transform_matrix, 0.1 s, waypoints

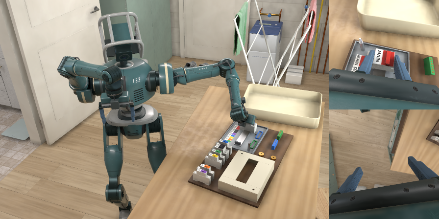R 485 -12 347, 0 0 -100, 0 100 0, 110. L 192 631 81, -62 45 -64, 58 82 1, 45. Base. Camera 1746 150 1173, -85 2 -53, 6 100 -5
right matrix: -1.000 0.000 0.000 0.485 0.000 1.000 0.000 -0.012 0.000 0.000 -1.000 0.347; gripper: 0.110
left matrix: -0.526 0.579 -0.623 0.192 0.364 0.815 0.451 0.631 0.769 0.010 -0.639 0.081; gripper: 0.045
base: 0.000 0.000 0.000

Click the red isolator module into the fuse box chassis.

left matrix: -0.534 0.579 -0.616 0.192 0.364 0.815 0.451 0.631 0.764 0.017 -0.646 0.080; gripper: 0.060
